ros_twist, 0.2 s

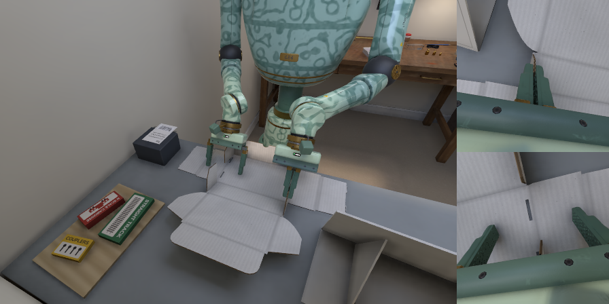R 415 -125 18, 48 0 -88, 0 -100 0, 108. L 502 103 75, 55 0 -83, 0 -100 0, 2. Base. Camera 931 134 559, -70 -32 -64, -39 92 -4

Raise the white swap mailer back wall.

right_twist: {linear: {x: 0.000, y: 0.000, z: 0.000}, angular: {x: 0.00, y: 0.00, z: 0.00}}
right_gripper: {position: 0.108}
left_twist: {linear: {x: -0.070, y: -0.003, z: 0.008}, angular: {x: -0.02, y: -0.41, z: -0.01}}
left_gripper: {position: 0.004}
cmd_vel: {linear: {x: 0.000, y: 0.000}, angular: {z: 0.00}}
